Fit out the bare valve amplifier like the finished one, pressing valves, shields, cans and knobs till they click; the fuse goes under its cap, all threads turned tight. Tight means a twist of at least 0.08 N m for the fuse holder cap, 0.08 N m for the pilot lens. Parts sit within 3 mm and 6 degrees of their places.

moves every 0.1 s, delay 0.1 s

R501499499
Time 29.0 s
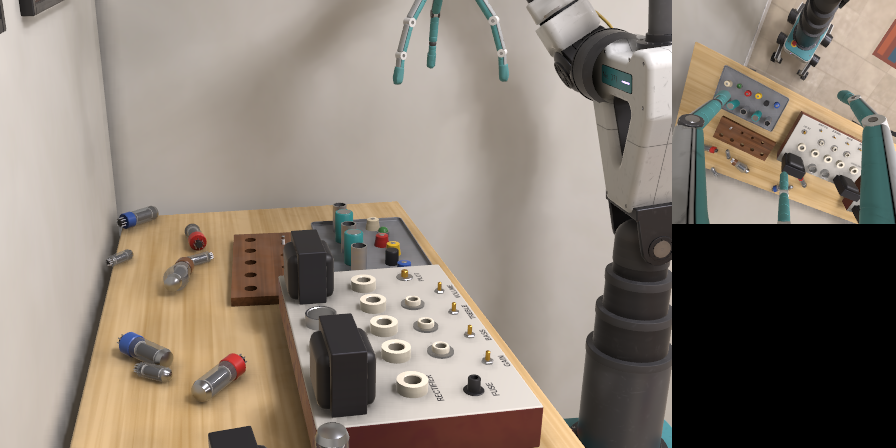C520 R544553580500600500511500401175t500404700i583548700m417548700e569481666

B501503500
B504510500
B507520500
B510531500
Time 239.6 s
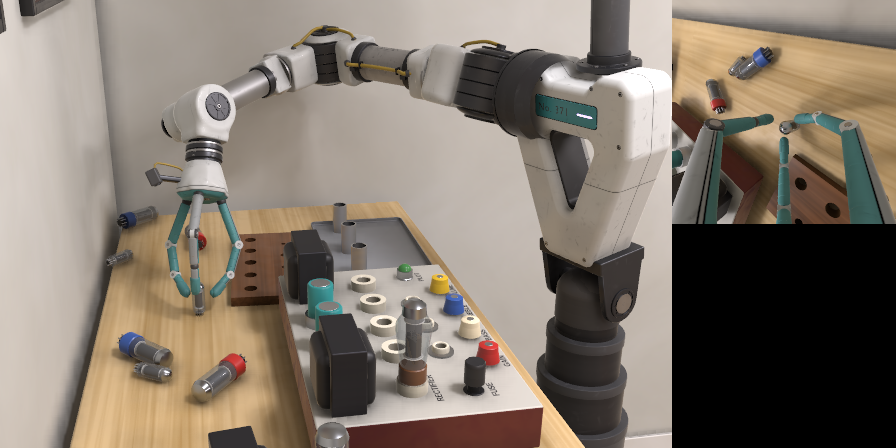C520 R447630541499586449501551586037t500475699i521513699m479513699e496554648

R500497493534500500500
R501498494527500500500
R501498496518500500500
hold
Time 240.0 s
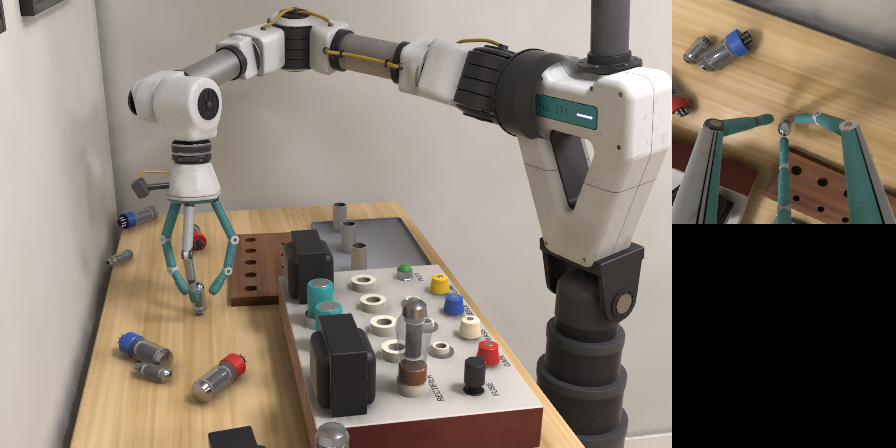C520 R446631541500600492502508600037t500475699i521513699m479513699e482544627

R501498500504500500500
hold
R502499500
hold
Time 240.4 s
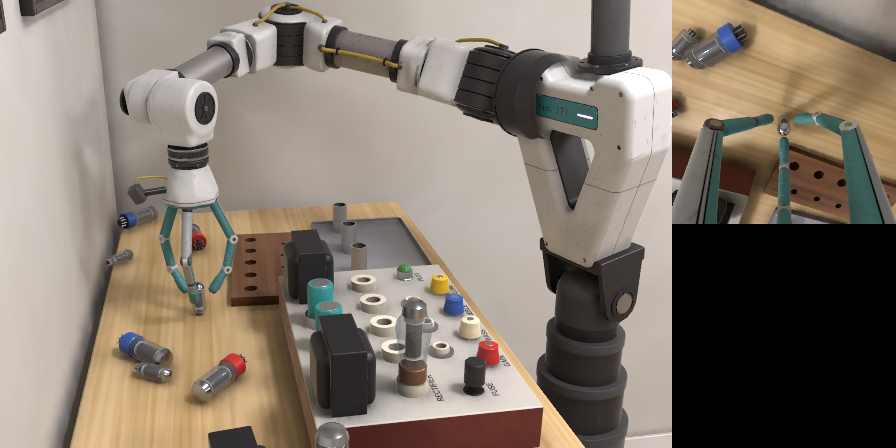C520 R446631541500600500502500600037t500475699i521513699m479513699e480542622

hold
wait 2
R502500500
hold
hold
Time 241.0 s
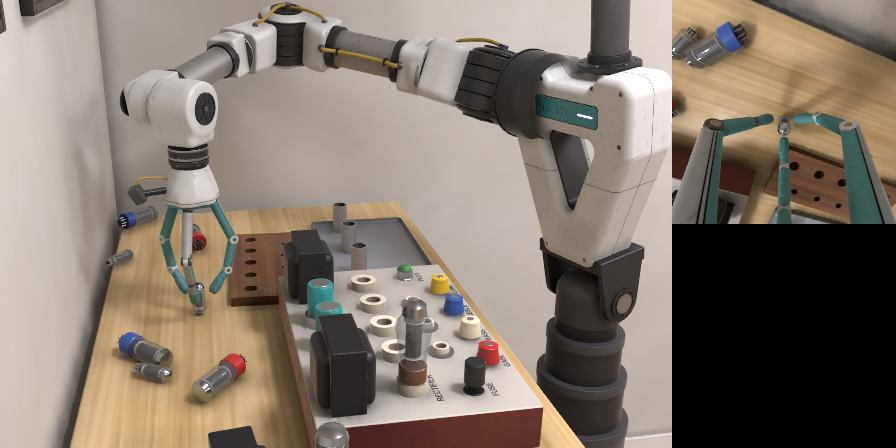C520 R446631541500600500502500600037t500475699i521513699m479513699e480542622

hold
R501499498t500501500i499499500m501499500
R500498497t500505500i496497500m504498500
R500498496e499497497
Rt500505500i496498500m504498500
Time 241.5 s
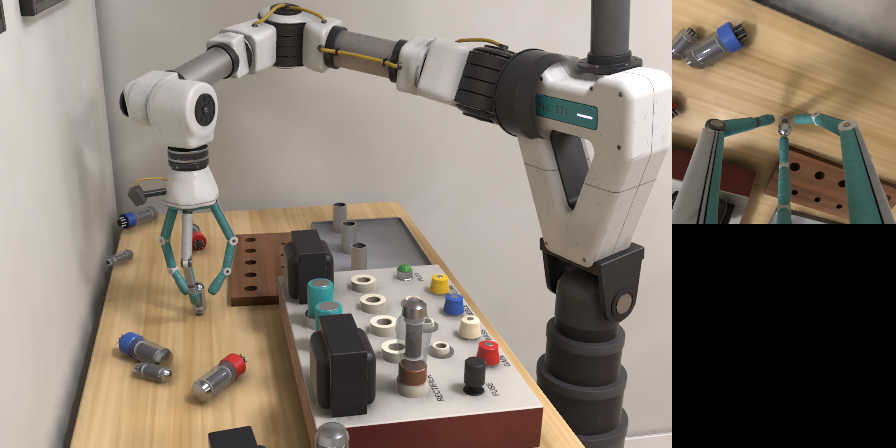C520 R446631541500600500502500600034t500477699i520512699m480512699e480542622

Rt500505500i496498500m504497500
R502498500t500505500i496498500m504497500
R502494500t500505500i496498500m504498500
R502487500t500505500i496498500m504498500
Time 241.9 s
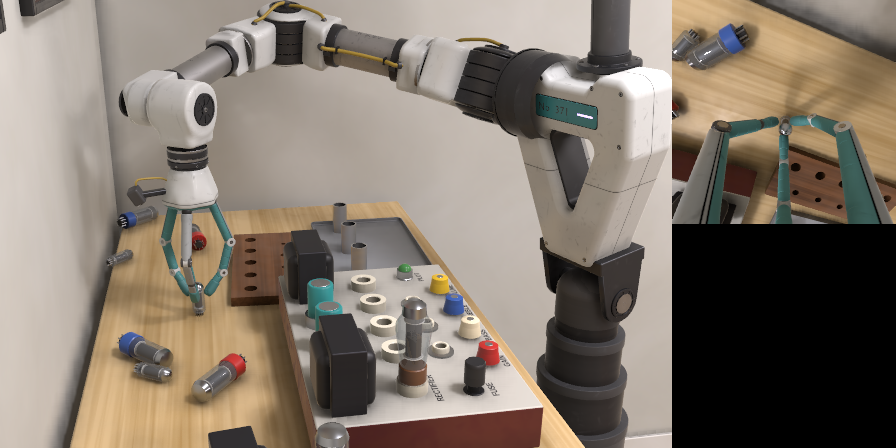C520 R446631540500600500502500600020t500485699i515508700m485508699e480541621

R503472499t500505500i500500499m500501500
R506458497t500501500i498499499m502499499
R515447491t500505498i491494497m509495497
R526444485t500509496i484490494m516490494e504479497
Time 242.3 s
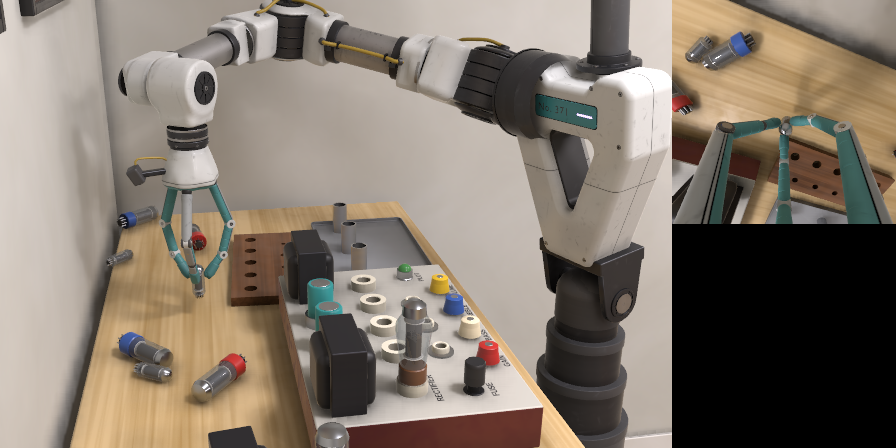C520 R447623540500600500502500600018t500488700i515509699m485509700e480539622

R537447478500499500500t500513495i481490493m519489493e503476492
R544453474
R550460471
R554466469
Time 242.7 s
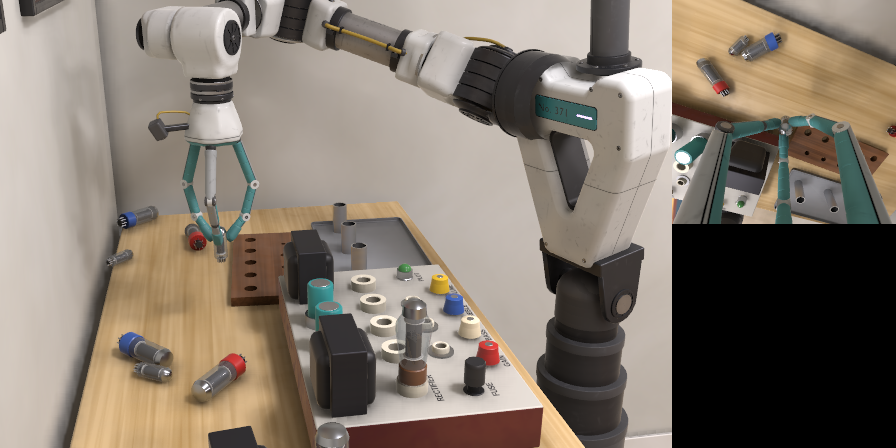C520 R459603532499600500501500600015t500489699i513507699m487507699e481531619

R556472468t500511496
R558477467e499479475
R559481466
R559483465500499500500
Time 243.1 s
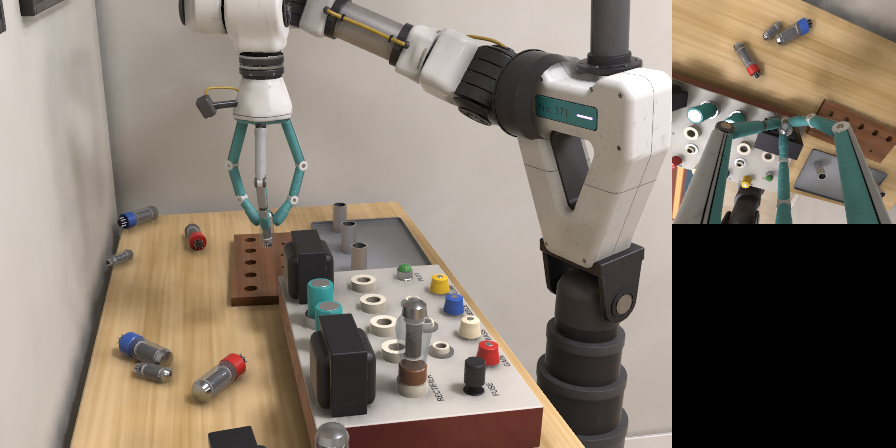C520 R478594521499600500501500600015t500489699i513507699m487507699e481523611

R560487465
R560491465e501480460
R561495466i481492493m519491493e502481458
R561498465e503483455
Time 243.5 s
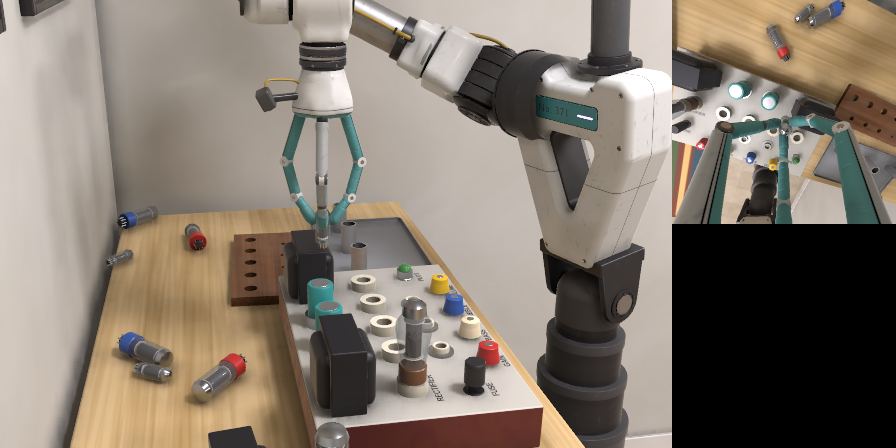C520 R496590511499600500500500600015t500489699i513507699m487507699e481515597

R561503465e505485451
R560508465499499499500e507487449
R559514466e509490447
R556522468e509495447
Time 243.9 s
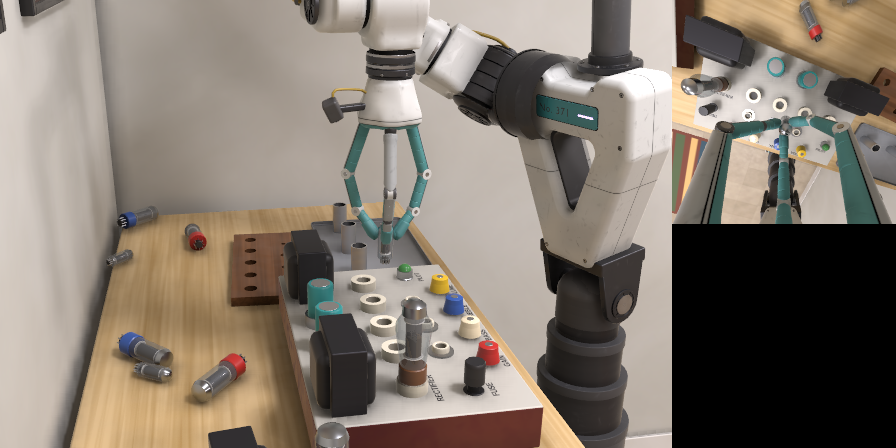C520 R519592497499600500500500600015t500489698i513508699m487507699e483508579

R548533473e507503449
R537540479e504509456
R523537487e500512470
R512527494e498511484
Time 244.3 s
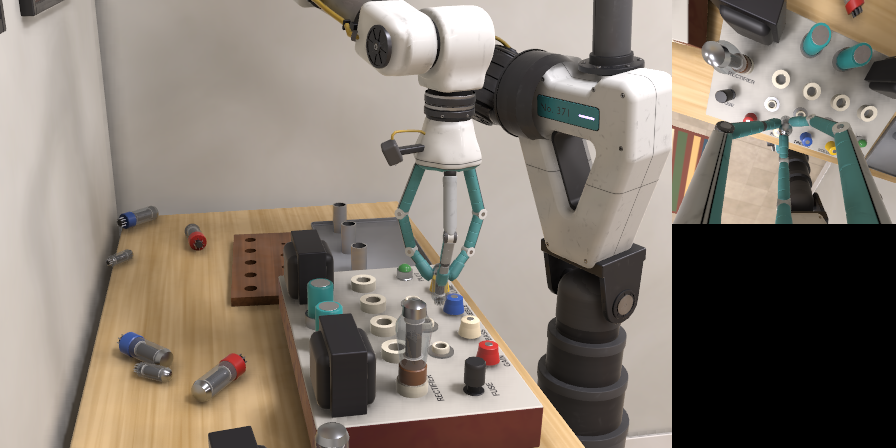C520 R535603488499600500499500600015t500489698i513508699m487507699e487507560

R505515499e497508495
Re498504500
hold
hold
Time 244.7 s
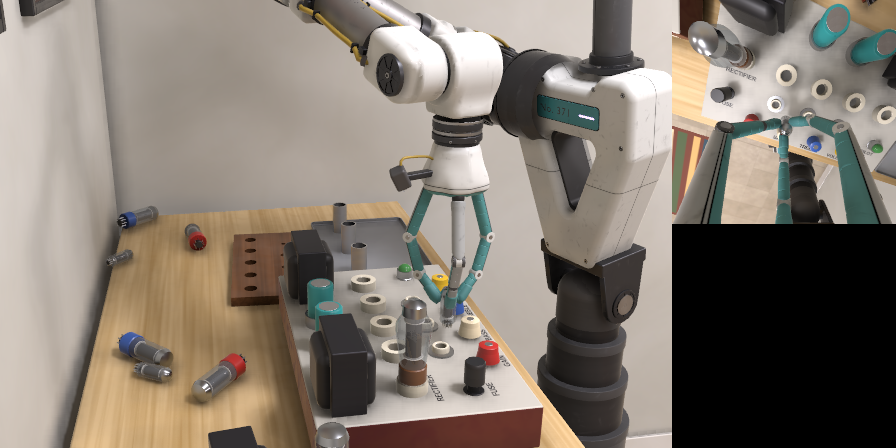C520 R537609487500600500499500600015t500489698i513508699m487507699e486510555

R500500496
R498501492
R496502487499500500500i481492493m520492492
R495503483
R496505484498500500500
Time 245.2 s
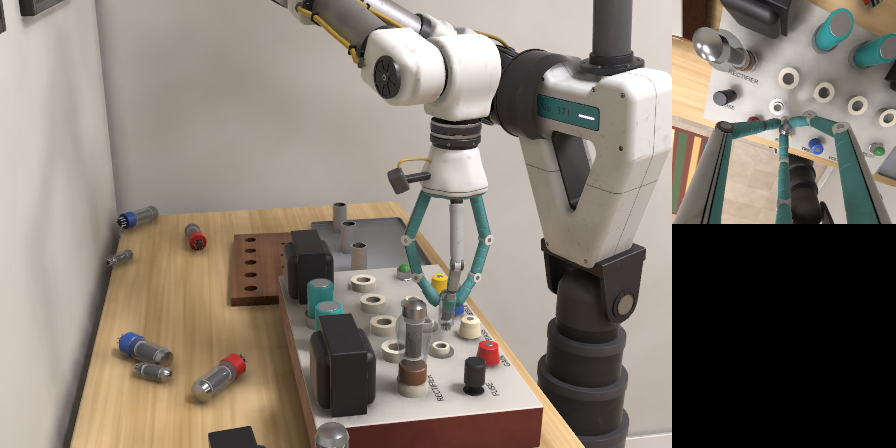C520 R536609485500600499499501600015t500489698i513508699m487508699e486511554

R496507487
R498508492
R500508497
R501506499
